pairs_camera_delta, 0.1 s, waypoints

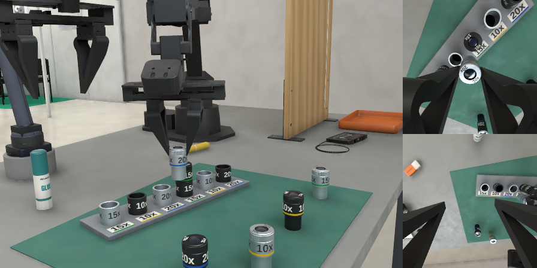R -179 -60 520, 1 98 22, 65 -17 74, 66. L -37 22 631, 3 97 25, 99 0 -10, 27. Camera 258, -3 -98 -22

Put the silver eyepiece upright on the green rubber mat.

R: position x=+0 y=+0 z=+0 rotation rx=+0.1 ry=+0.0 rz=+0.0 | L: position x=+50 y=+8 z=+2 rotation rx=-0.1 ry=-0.9 rz=+0.0 grip=-4
